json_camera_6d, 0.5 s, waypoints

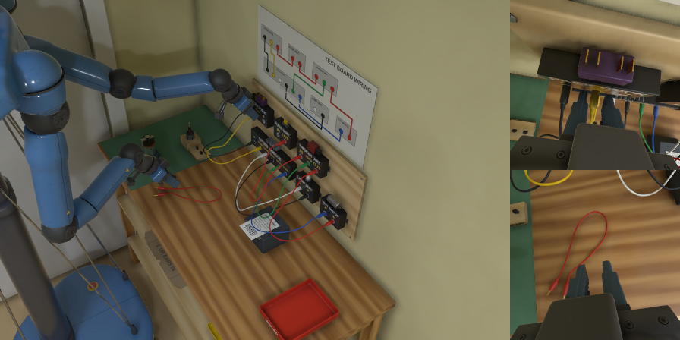R -285 38 1866, 48 39 78, 54 57 -62, 22. L -10 -202 1916, 47 41 78, 54 57 -62, 22. Base. Camera 1437, 0 -73 -68
{"right": {"position": [-0.285, 0.038, 1.866], "rotation": [0.689, -0.722, -0.065, 0.539, 0.570, -0.620], "gripper": 0.022}, "left": {"position": [-0.010, -0.202, 1.916], "rotation": [0.701, -0.712, -0.043, 0.539, 0.567, -0.623], "gripper": 0.022}, "base": [0.000, 0.000, 0.000]}

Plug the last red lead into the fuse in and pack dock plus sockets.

{"right": {"position": [-0.309, 0.013, 1.897], "rotation": [0.390, -0.910, 0.141, 0.879, 0.322, -0.352], "gripper": 0.022}, "left": {"position": [-0.094, -0.180, 1.863], "rotation": [0.701, -0.712, -0.042, 0.538, 0.567, -0.623], "gripper": 0.022}, "base": [0.000, 0.000, 0.000]}
